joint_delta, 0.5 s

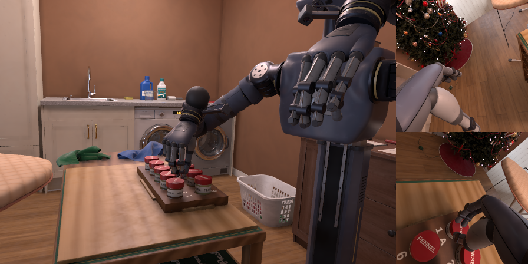R joints 32 43 -34 124 43 -84 27, 488 -173 105, -1 0 -100, 92 39 -1, 16, tips 15 32 124, 24 63 126, 7 63 126, -10 40 66, -21 39 59. L joints 87 53 -62 112 66 -93 53, 547 225 300, 0 0 -100, -100 0 0, 96, tips 15 12 123, 21 -106 124, 4 -106 125, -13 -107 122, -28 -104 102. Torso joints 631. Base. Camera 956 428 334, -64 -75 -16, -76 65 4

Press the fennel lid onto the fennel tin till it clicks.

R430516482609440482570500t500500500i499499499m499500500r500500500l501500500 L500501500501500500500500 B500500500
